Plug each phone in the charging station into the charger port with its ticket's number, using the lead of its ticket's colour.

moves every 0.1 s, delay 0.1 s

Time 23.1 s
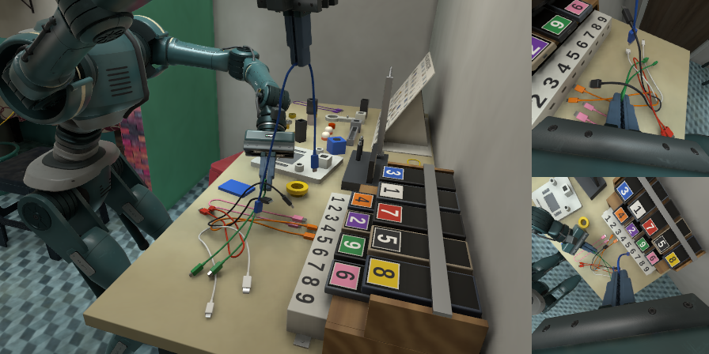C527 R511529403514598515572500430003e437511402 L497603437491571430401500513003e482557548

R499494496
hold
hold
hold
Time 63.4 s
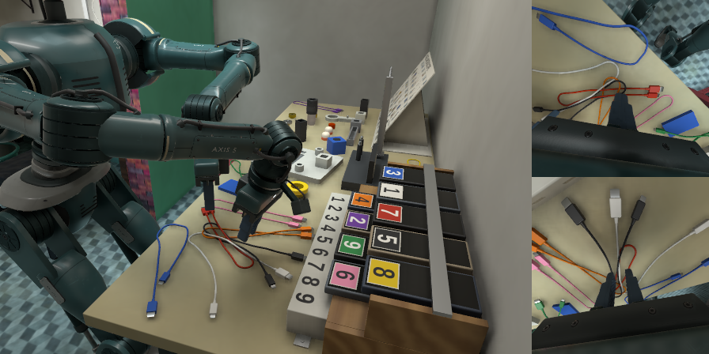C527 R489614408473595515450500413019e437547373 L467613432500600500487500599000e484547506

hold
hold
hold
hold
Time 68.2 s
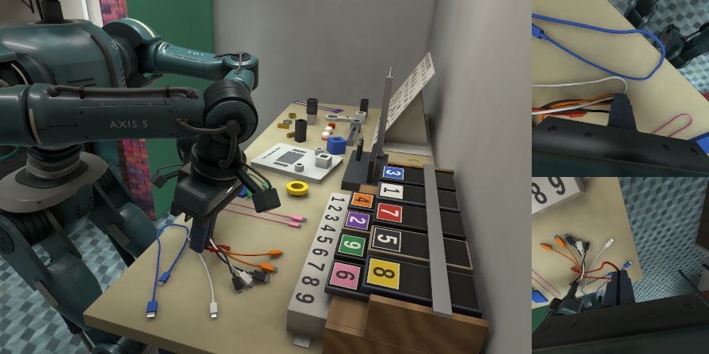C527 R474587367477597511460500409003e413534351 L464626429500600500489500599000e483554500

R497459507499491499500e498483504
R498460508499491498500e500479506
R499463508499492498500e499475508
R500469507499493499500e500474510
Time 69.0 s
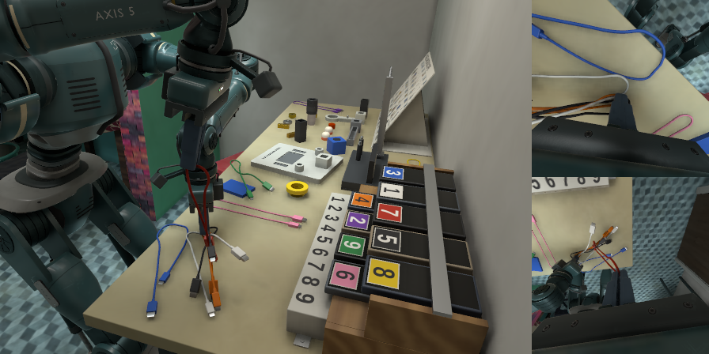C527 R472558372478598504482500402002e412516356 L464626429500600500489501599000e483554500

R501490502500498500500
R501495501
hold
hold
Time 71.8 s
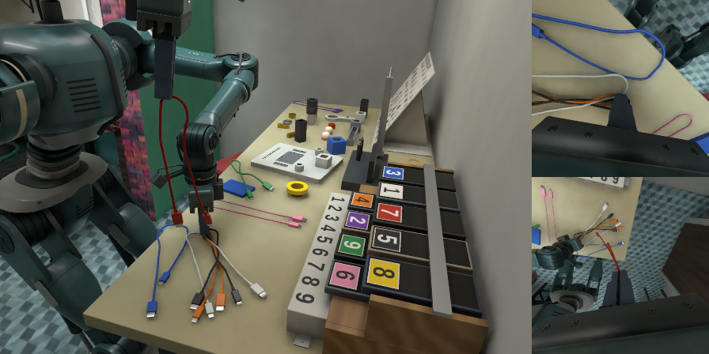C527 R465536375486599499506500400002e403502360 L465626429500600500488500599000e483554500

hold
hold
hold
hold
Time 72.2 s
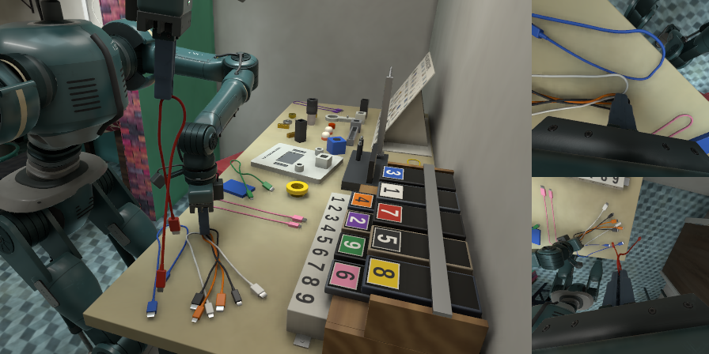C527 R465536375486599499506500400002e403502360 L465626429500600500488500599000e483554500

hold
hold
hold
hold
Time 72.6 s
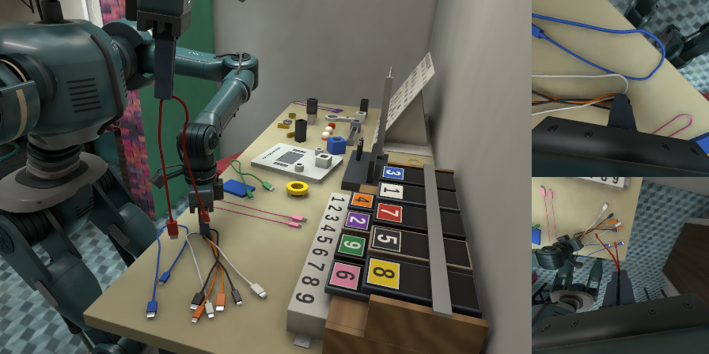C527 R465536375486599499506500400002e403502360 L465626429500600500488500599000e483554500

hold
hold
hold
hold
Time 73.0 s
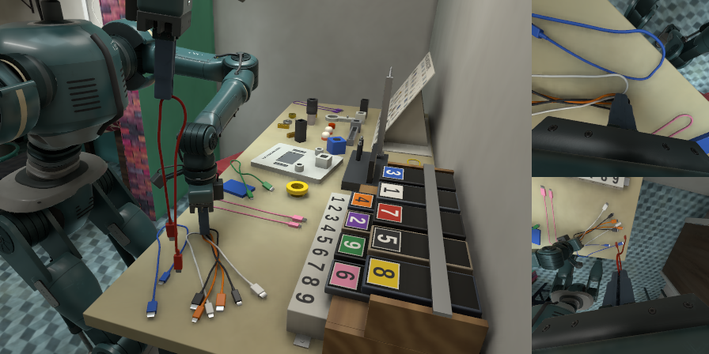C527 R465536375486599499506500400002e403502360 L465626429500600500488500599000e483554500

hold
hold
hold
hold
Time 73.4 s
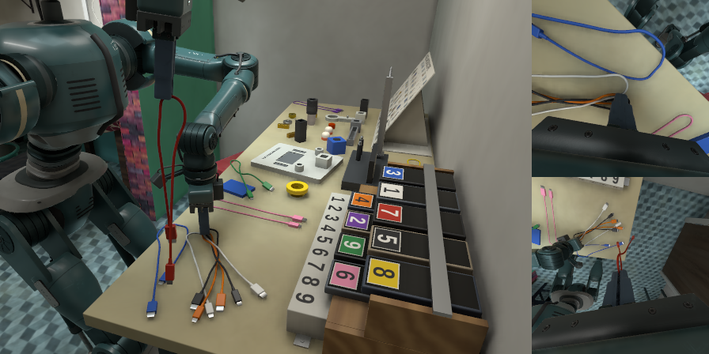C527 R465536375486599499506500400002e403502360 L465626429500600500488500599000e483554500

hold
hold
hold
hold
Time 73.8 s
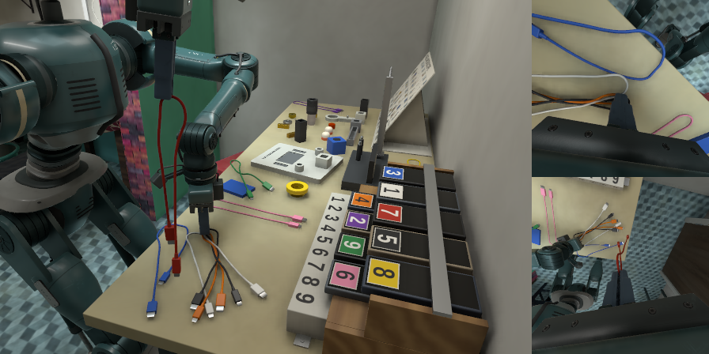C527 R465536375486599499506500400002e403502360 L465626429500600500488500599000e483554500

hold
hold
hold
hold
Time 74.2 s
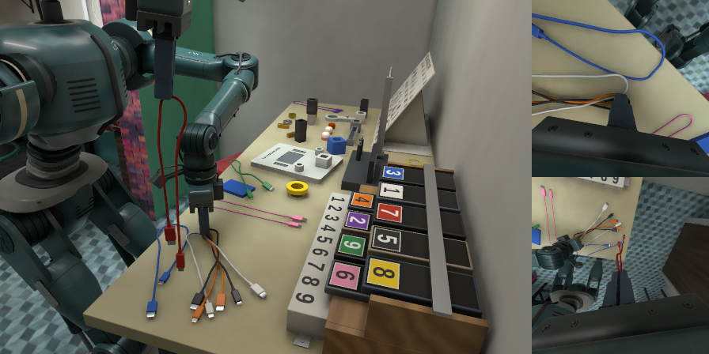C527 R465536375486599499506500400002e403502360 L465626429500600500488500599000e483554500

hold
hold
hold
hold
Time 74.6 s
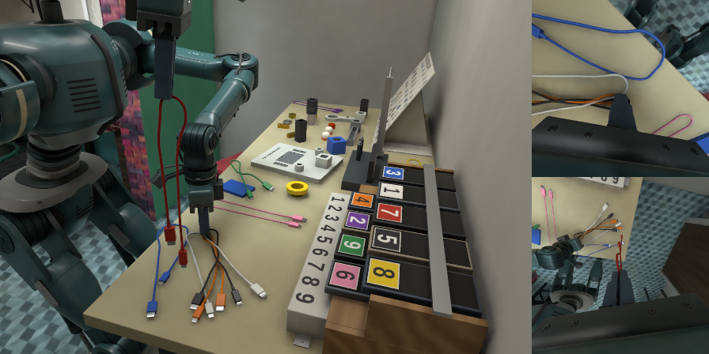C527 R465536375486599499506500400002e403502360 L465626429500600500488500599000e483554500

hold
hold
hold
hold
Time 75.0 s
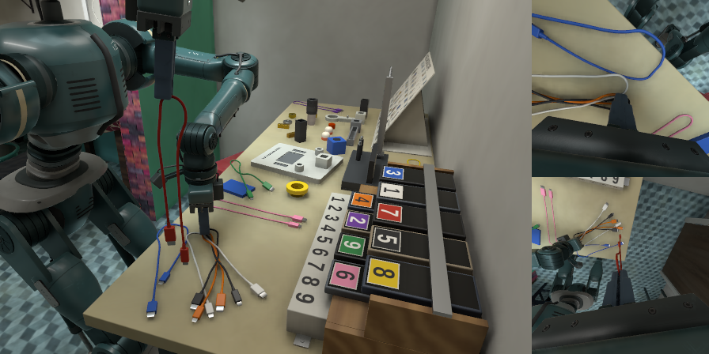C527 R465536375486599499506500400002e403502360 L465626429500600500488500599000e483554500

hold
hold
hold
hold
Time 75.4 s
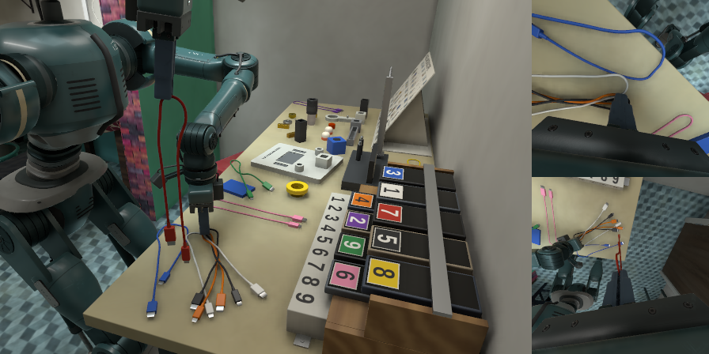C527 R465536375486599499506500400002e403502360 L465626429500600500488500599000e483554500

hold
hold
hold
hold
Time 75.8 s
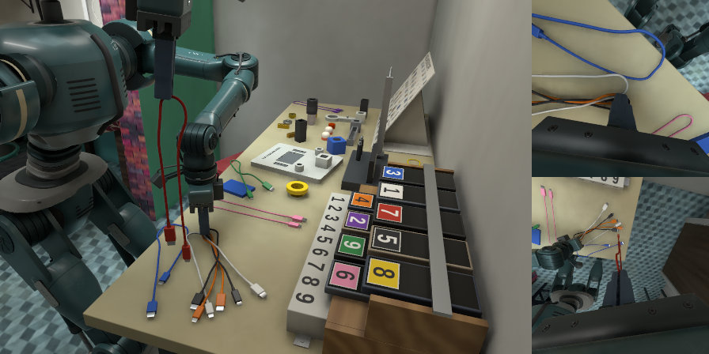C527 R465536375486599499506500400002e403502360 L465626429500600500488500599000e483554500

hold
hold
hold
R507499506500496499500 L500499501
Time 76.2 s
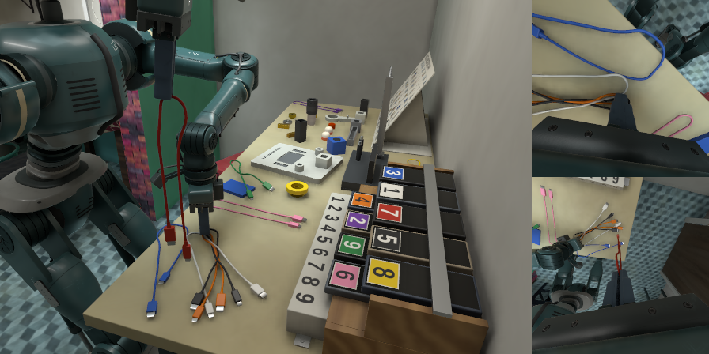C527 R465536375486599499506500400002e403502360 L465626429500600500488500599000e483554500

R516497513500491499500 L500494501
R524499519500487498500 L500487502
R528503523501484498500 L501481503
R530506525501483497500 L501474506
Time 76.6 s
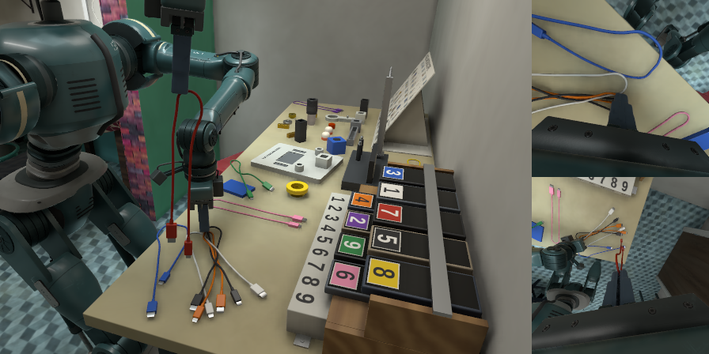C527 R471535380488599498518500402002e408502364 L465623429500600500488500599000e483553501

R531509525501483497500e524501519 L502469511
R530512525501482497500e523503519 L504469520
R529515525501482497500e523506517 L505473528
R529517525502482497500e523509517 L506481534
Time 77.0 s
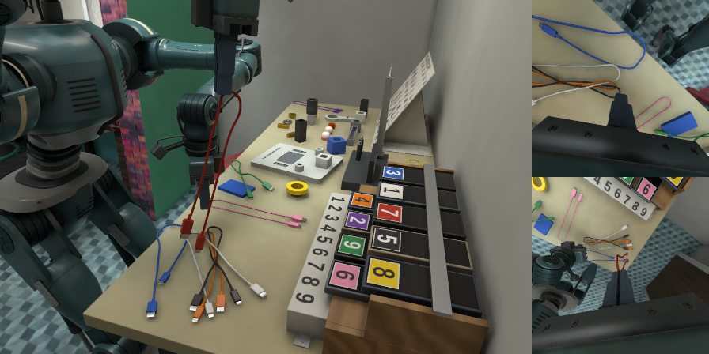C527 R483538389492600497540500408002e419503372 L465613433500600500488500599000e485546507

R528517524502483498500e522510517 L507490538
R527519523502483498500e521512517 L508498540
R526521522502482498500e520513517 L508503539
R524523520502483498500e518514515 L507507535
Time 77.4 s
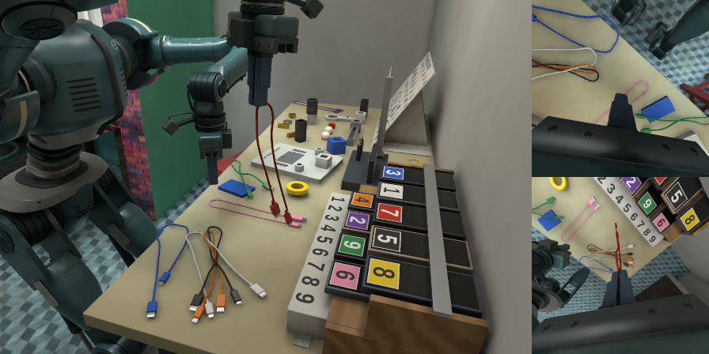C527 R497546401496600497566500424002e429507380 L469606451500600500489500599000e487542524

R521522518502485498500 L505507531
R516519514502488498500 L504506524
R511514510501491499500 L503505517
R506508505501495499500 L502503509
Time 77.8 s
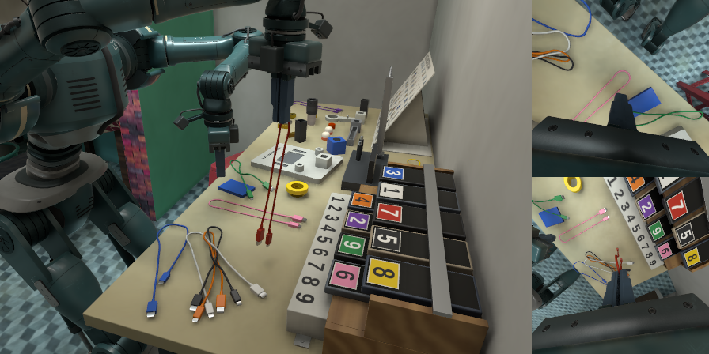C527 R505554408499600499580500440002e436513386 L471608463500600500488500599000e486543538

hold
hold
hold
hold
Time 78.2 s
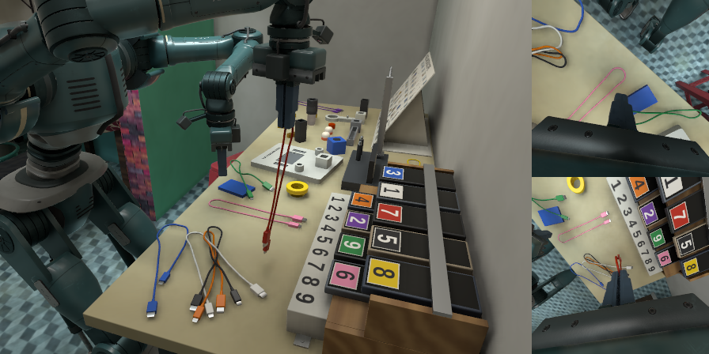C527 R507557410500600500584500445002e437515386 L472609466500600500489500599000e486544540

L500500500
hold
hold
hold
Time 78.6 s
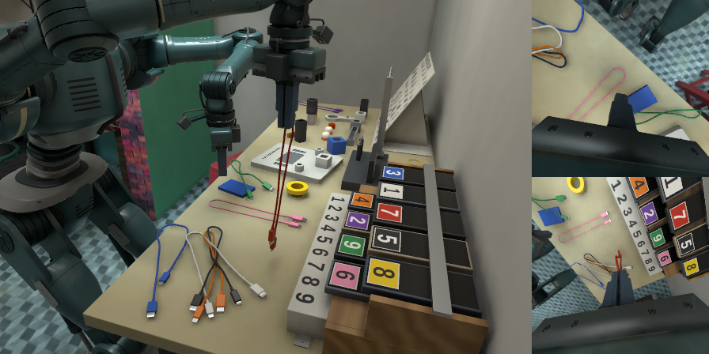C527 R507557410500600500584500445002e437515386 L472609466500600500488500599000e486544540

R499505501 L502500507
R497511502 L504500513
R491513505 L503500510
R486514509
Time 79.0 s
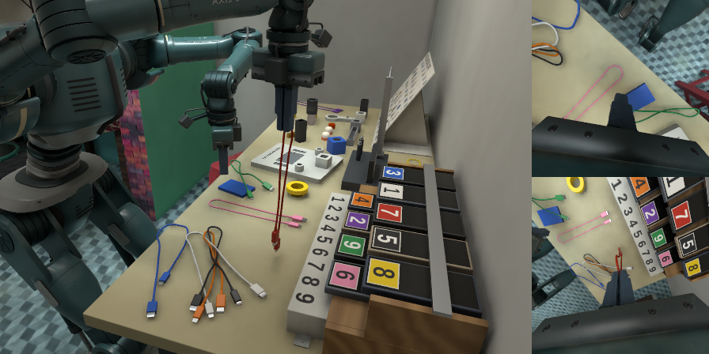C527 R507559410500600500584500445002e437515385 L472609468500600500488500599000e485544543

R483519511e493499488
R481525513
R475528516
R470529519
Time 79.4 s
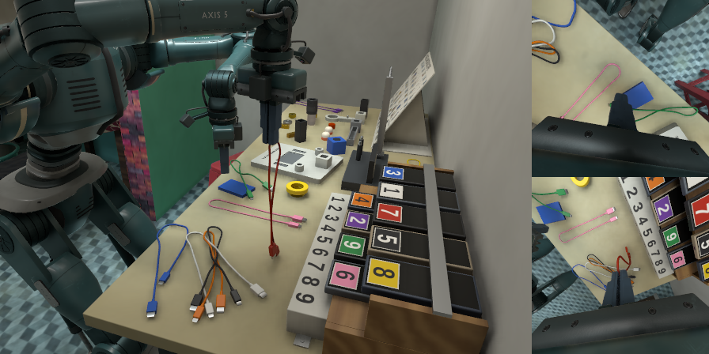C527 R500568415500600500583500445002e434516379 L473609470500600500488500599000e485544544

R468530520e494502489
R468532521e496502493
R469533520
R470534519
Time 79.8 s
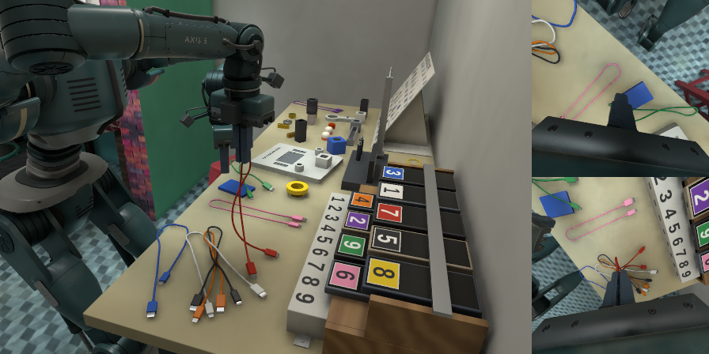C527 R486582424500600500583500445002e432517374 L473609470500600500488500599000e485544544

R471535519
R472537518
R474538517e508509506
R476539516
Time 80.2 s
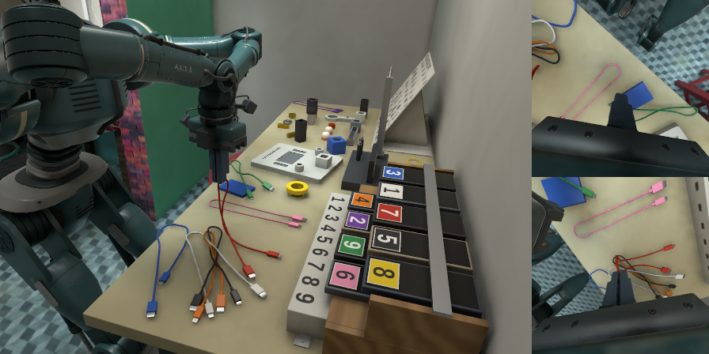C527 R474597432500600500583500445002e433521373 L473609470500600500488500599000e485544544

R479538514
R481537513
R484533510
R487528508e508511508
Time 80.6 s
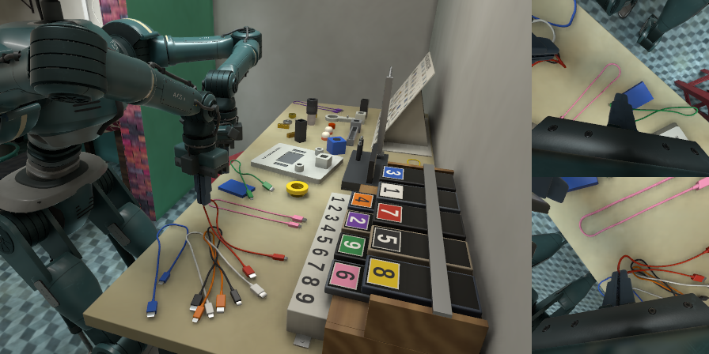C527 R464614438500600500583500445002e437527377 L473609470500600500488500599000e485544544

R491523506e507509508
R493518505
R496512503
R498508501500500500517
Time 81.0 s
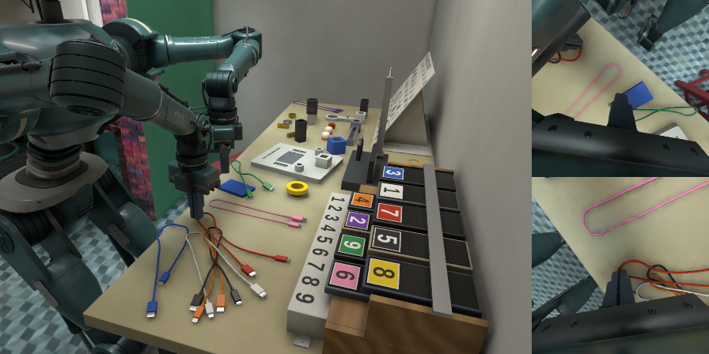C527 R460625441500600500583500445002e441532380 L473609470500600500488500599000e485544544

hold
R500501500
hold
hold
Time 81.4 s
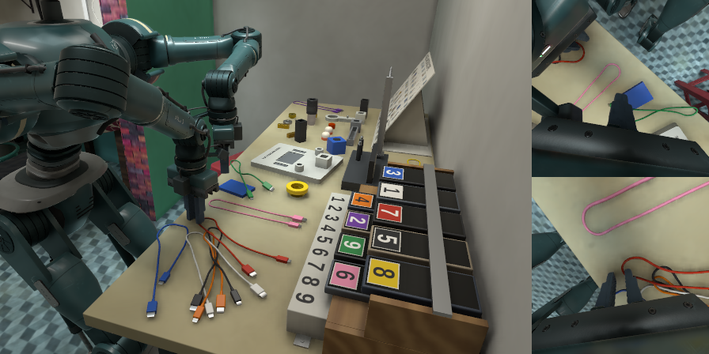C527 R459627442500600500583500445019e441533381 L473609470500600500488500599000e485544544

hold
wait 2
R501496499
R501490499
R500484500
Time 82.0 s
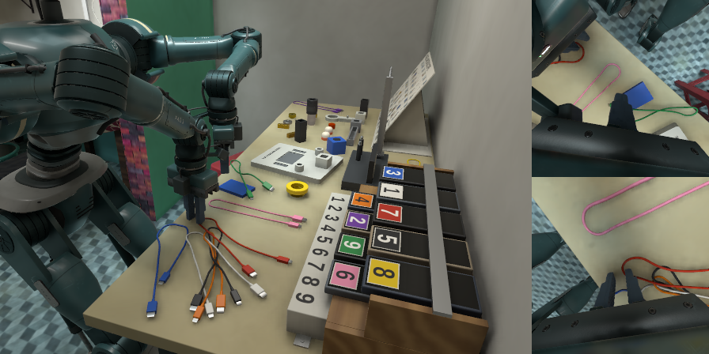C527 R459626442500600500583500445019e441533381 L473609470500600500488500599000e485544544

R500480500500500500505 L500500500500500500521
R500481499
R499486497
R497487490501503499500 L500500499
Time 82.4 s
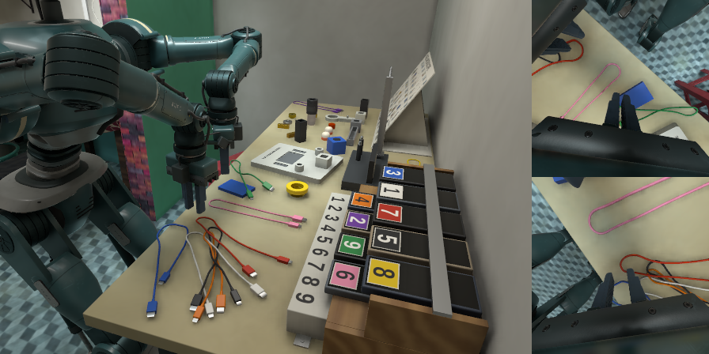C527 R459618441500600500583500445024e439529379 L473609470500600500488500599010e485544544

R495487483502507499500e484488481 L500500497500501499500
R495490479503512498500 L500500494500503498500
R496494479503516497500 L501500491500504498500
R497495478503517497500 L502501489500504498500
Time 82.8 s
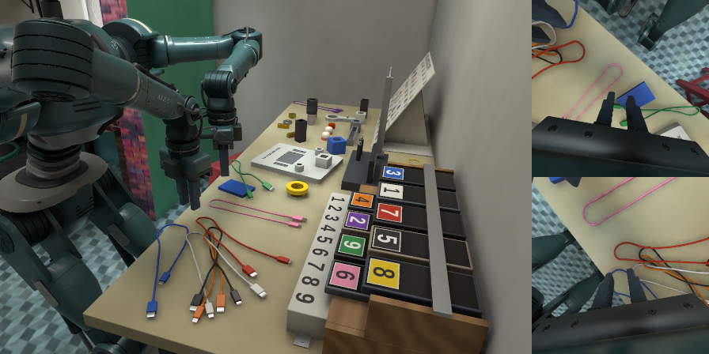C527 R457613435502600503577500436024e433525372 L473609468501600500491500600021e485544542

R497495479503517497500 L501501487500505497500
R498495480503517497500 L501501485500506497500
R499495480502518497500 L502501483500506497500
R499495480502518496500e480495485 L502502482500506497500
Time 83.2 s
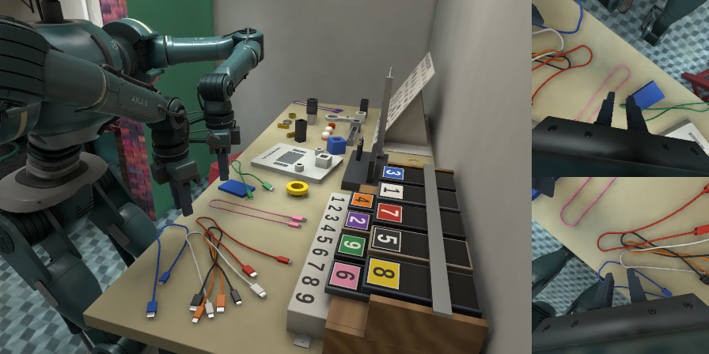C527 R456611427508600506561500421024e424524362 L473609464505600500497500600021e486544536

R499495481502517496500 L502503482500507496500
R499495481501517496500 L502504481500507496500
R499496481501518496500 L502504480500506496500
R500496481501518496500 L502505480499506496500
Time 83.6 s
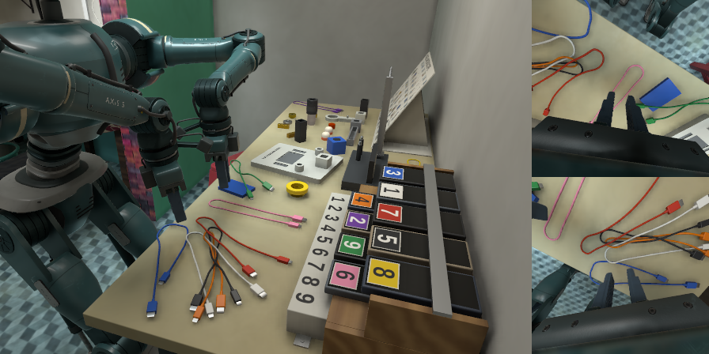C527 R456609418516599506535500406024e415522355 L474611455510599499508500600021e487544527

R500496482500517497500 L503505480499506495500
R500496482500517497500 L503505480499507495500
R500496482500518497500e483510487 L503506479499507496500
R500496482500518496500 L503506478499506496500
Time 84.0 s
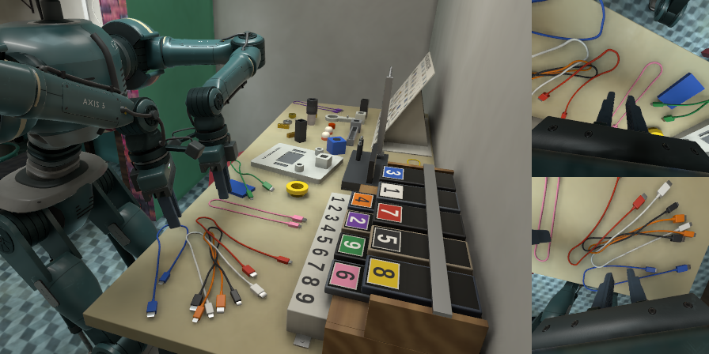C527 R455607410522597502508500400024e408523351 L475613446517598497518500598021e487544519

R499497482500518496500 L503505478499505495500
R499497483499517497500 L502505478499505495500
R500497483499517497500 L502505478499505496500
R500498482499518497500 L502504477498505496500
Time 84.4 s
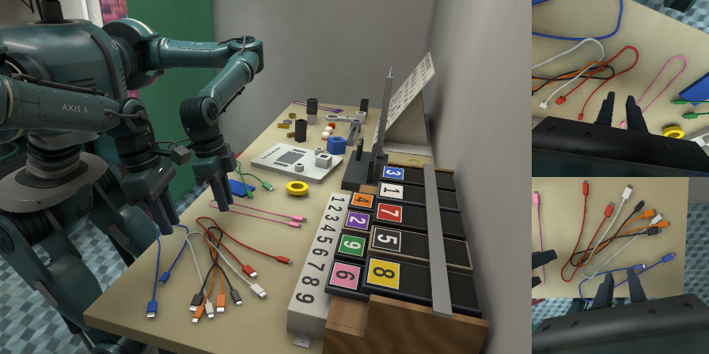C527 R455606403527596496484501401024e401526347 L476615438523597495525500597021e486546510

R499498483499518497500 L501503477498505495500
R499498484498518497500e496497499 L501502477498504495500
R499498483498518497500e496498499 L501501478498503496500
R499498484498517497500e495507496 L500500479498503496500
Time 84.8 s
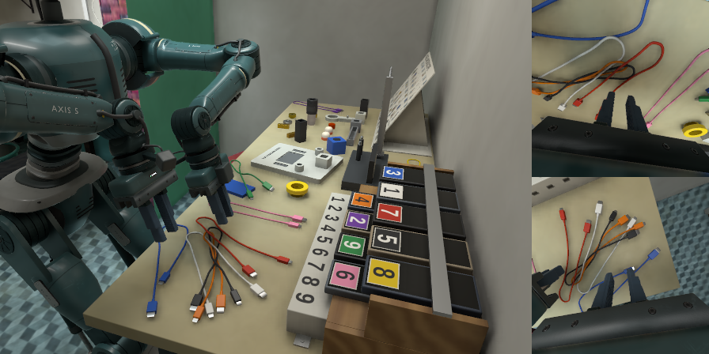C527 R455605395529595487459500409024e398527345 L477617427528595491532500595021e484547502

R499498484498517497500e496511496 L499499479499503496500
R499499484498518498500 L499499481499503496500
R498499484498518498500 L500498484499502497500
R498498485498517498500 L500498486499502497500
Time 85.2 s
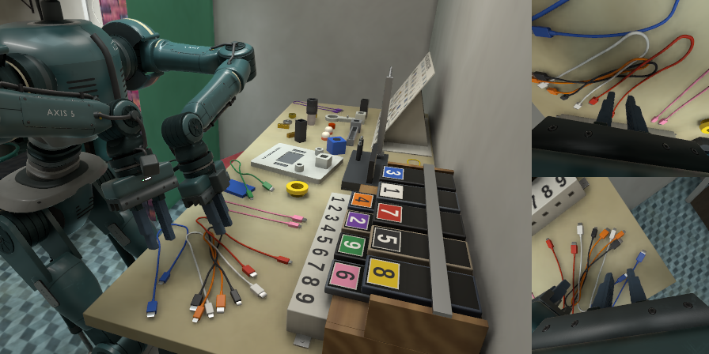C527 R454604387527593476433500426024e396529344 L477617417534593487537500593021e481547494

R499499486498516498500 L499498488
R499499487498514499500 L499499490499501498500
R499499490498511499500 L500499493
R499499495498507499500 L500499496499500499500
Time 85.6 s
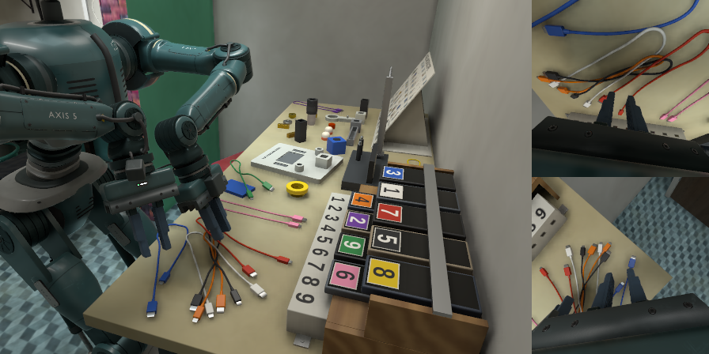C527 R453603381523592467417500444024e396530344 L476616412537592485539499592021e479547490

R499500498
R500500500500500500500 L500500500
hold
hold
hold
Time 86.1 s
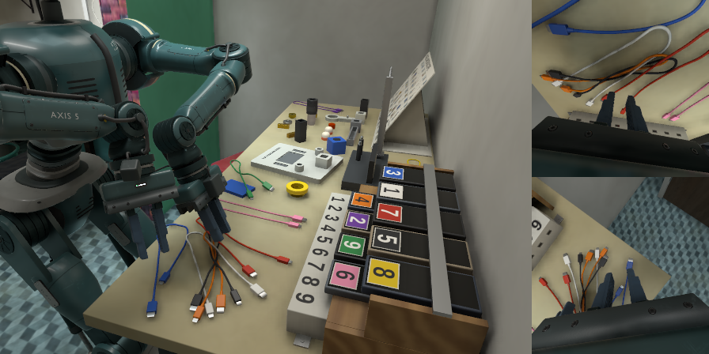C527 R453603380521591464414500449024e397530344 L476616411538591484539500592021e479547489

hold
L500500501
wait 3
B504501500
B516503500
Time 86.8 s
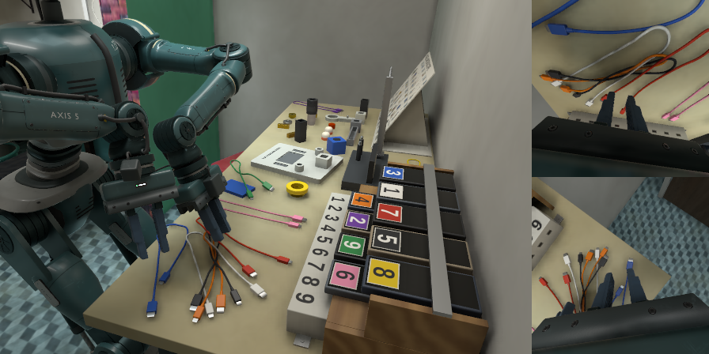C527 R453603380521591464414500449024e397530344 L477616411538591484539500592021e479547489

B531505500
B544507500
B549508501
B547508501
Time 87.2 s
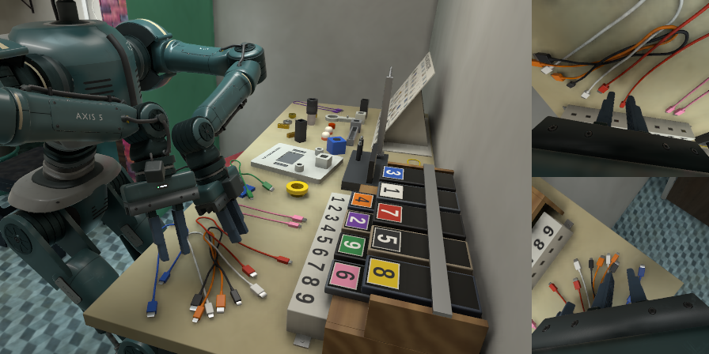C527 R465603378521591464414500449024e409530342 L488616409538591484539500592021e491547487

L500500500 B537506500
B521503500
hold
hold
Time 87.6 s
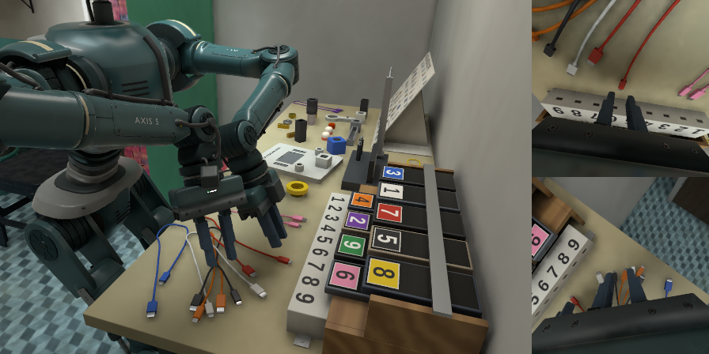C527 R482603375521591464414500449024e425530340 L505616407537591484539500592021e507547485

hold
hold
hold
hold
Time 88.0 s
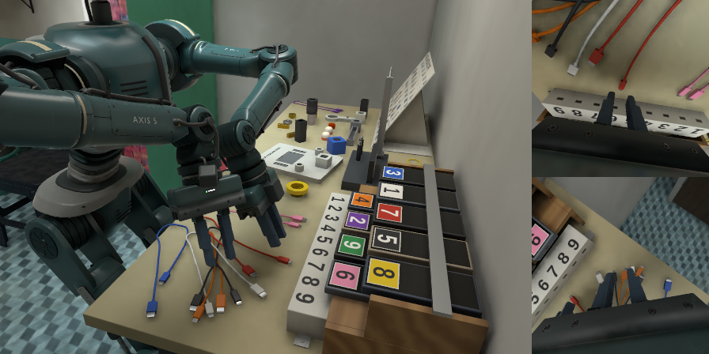C527 R481603375521591464414500449024e425530340 L504616407538591484539500592021e506547485

L502508500500502499500
L505516500499504499500
L504520500499504499500
L502520500499504499500
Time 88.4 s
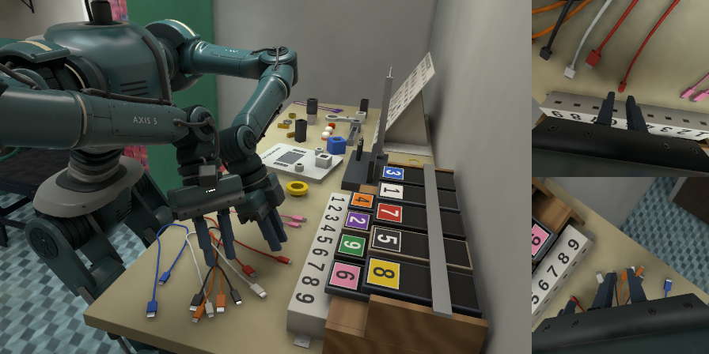C527 R481603375521591464414500449024e425530340 L505619407538591483541500591021e507549485

L501516500
L501511501
L500507500
L500504500
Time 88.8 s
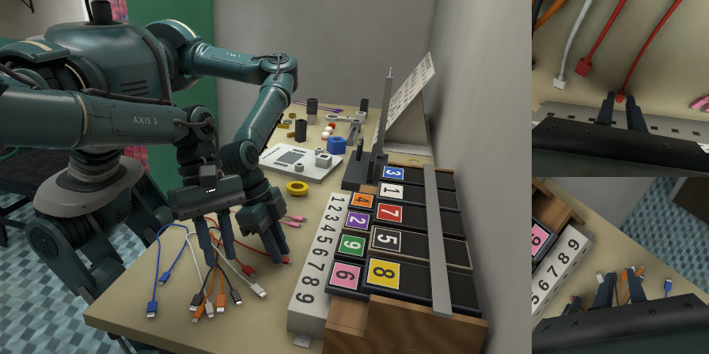C527 R481603375521591464414500449024e425530340 L506626407538590481545500590021e507552486

L500502500
L500502500500500500479
hold
hold
